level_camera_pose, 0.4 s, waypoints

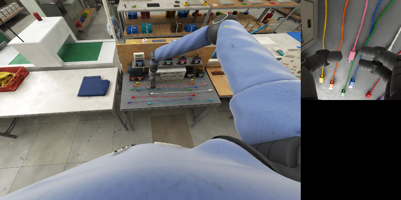R -1 841 698, -12 99 -1, 26 2 -97, 33, tips 0 -28 159, 15 27 160, -15 27 160. Base. Camera 878, 0 85 52, 100 0 0
R500710425488599499526502403033t500500500i500500500m500500500 B500500500

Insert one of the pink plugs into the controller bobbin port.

R498715423489599499524502403020t500506500i500493500m500493500
